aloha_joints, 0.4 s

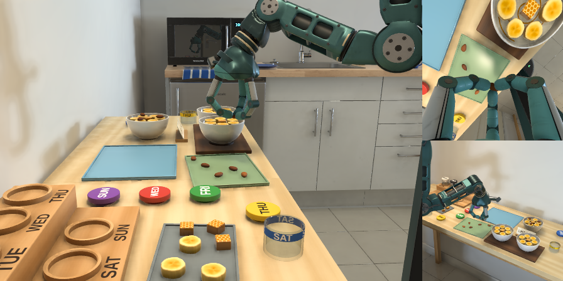R joints 17 -13 125 22 -77 148, 356 -38 921, 2 1 -100, -95 -31 -2, 10, tips 0 -14 136, 11 6 137, -12 7 136. Torso joints 790. Base. Camera 248 832 1109, 18 -95 -26, -98 -18 0
[0.290, -0.228, 2.186, 0.391, -1.348, 2.575, 0.07, 0.000, -0.014, 0.136, 0.011, 0.006, 0.137, -0.012, 0.007, 0.136, 0.790, 0.000, 0.000, 0.000]

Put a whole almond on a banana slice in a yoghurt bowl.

[0.539, -0.111, 2.090, 0.346, -1.335, 2.637, 0.00, 0.000, -0.011, 0.134, 0.006, 0.003, 0.134, -0.008, 0.005, 0.133, 0.790, 0.000, 0.000, 0.000]
